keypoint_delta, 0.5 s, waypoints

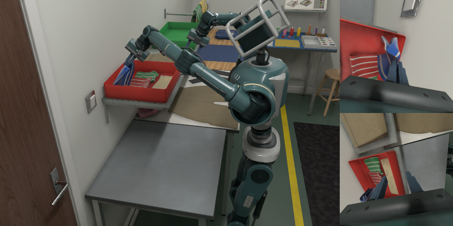R 96 581 1614, -42 90 11, 87 44 -22, 50. L -230 577 1475, -63 76 15, -74 -65 17, 3. Base. Camera 1095, -1 51 86, 100 3 0

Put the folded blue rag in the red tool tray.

R500500500 L481526506495495503501501501 B500500500
